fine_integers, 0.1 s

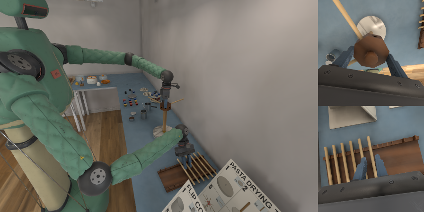R 851 -418 79, 9 -52 -85, -99 -17 0, 23. L 818 -15 294, 0 0 -100, -28 -96 0, 83. Base. Camera 534 -930 789, 22 85 -48, 97 -23 3
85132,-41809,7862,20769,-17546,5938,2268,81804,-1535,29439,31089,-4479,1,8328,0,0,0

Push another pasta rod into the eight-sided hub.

85095,-41717,7882,20815,-17506,5980,2268,81753,-1558,29878,31072,-4609,-28,7342,2,1,3
